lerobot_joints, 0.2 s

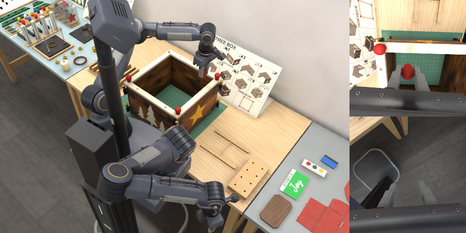R joints 13 -67 -69 132 -71 73 -23, -73 -425 166, 0 0 -100, -53 -85 0, 49. L joints -8 62 60 68 -61 94 -36, 489 -66 299, 0 0 -100, -98 18 0, 26. Torso joints 586. Base. Camera -523 -569 1313, 54 35 -77, 56 -83 1
{"right_j1.pos": 12.9, "right_j2.pos": -67.4, "right_j3.pos": -69.1, "right_j4.pos": 132.2, "right_j5.pos": -71.1, "right_j6.pos": 72.6, "right_j7.pos": -22.7, "right_grip.pos": 44, "left_j1.pos": -7.9, "left_j2.pos": 62.3, "left_j3.pos": 60.4, "left_j4.pos": 68.5, "left_j5.pos": -61.0, "left_j6.pos": 94.4, "left_j7.pos": -35.6, "left_grip.pos": 24, "t1.pos": 586.2, "forward.pos": 0.0, "left.pos": 0.0, "turn_left.pos": 0.0}

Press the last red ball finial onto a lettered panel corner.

{"right_j1.pos": 12.9, "right_j2.pos": -67.5, "right_j3.pos": -69.1, "right_j4.pos": 132.2, "right_j5.pos": -71.1, "right_j6.pos": 72.6, "right_j7.pos": -22.7, "right_grip.pos": 44, "left_j1.pos": -0.5, "left_j2.pos": 59.4, "left_j3.pos": 61.4, "left_j4.pos": 69.9, "left_j5.pos": -61.2, "left_j6.pos": 95.0, "left_j7.pos": -41.7, "left_grip.pos": 0, "t1.pos": 586.0, "forward.pos": 0.1, "left.pos": 0.0, "turn_left.pos": 0.0}
